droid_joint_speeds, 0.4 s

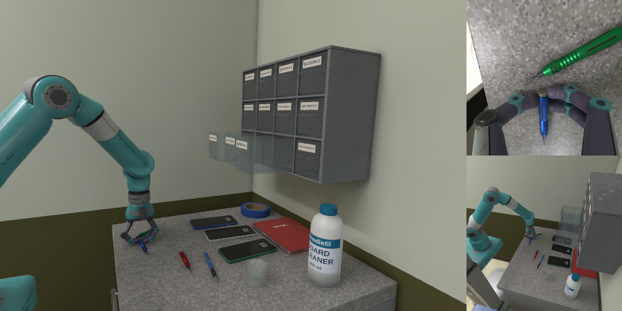R joints 59 32 106 -13 49 7, 259 -330 -1, 0 0 -100, 20 -98 0, 7, tips 0 -12 107, 10 9 109, -10 10 109. Torso joints 524. Camera -521 -312 372, 92 -35 -15, -35 -94 2

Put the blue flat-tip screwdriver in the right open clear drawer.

[0.05, -0.21, -0.09, -0.10, 0.26, 0.03, 1.00, 0.000, 0.005, -0.001, 0.000, -0.004, -0.002, 0.000, -0.003, -0.001, 0.000]
